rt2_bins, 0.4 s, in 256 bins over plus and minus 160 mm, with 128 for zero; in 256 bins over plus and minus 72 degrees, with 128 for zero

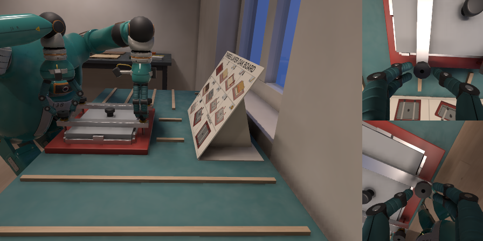R 351 -224 924, 0 0 -100, -65 -76 0, 37, tips 0 -27 145, 12 27 146, -12 27 147. L 574 -132 924, 0 0 -100, -38 93 0, 39, tips 0 29 145, 12 -27 146, -12 -28 146. Base. Camera 927 -777 1178, -31 88 -36, 94 34 4

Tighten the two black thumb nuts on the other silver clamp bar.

0 128 128 120 128 128 151 177 128 128 128 128 128 128 128 128 128 128 128 120 128 128 130 176 128 128 128 128 128 128 128 128 128 128 128 128
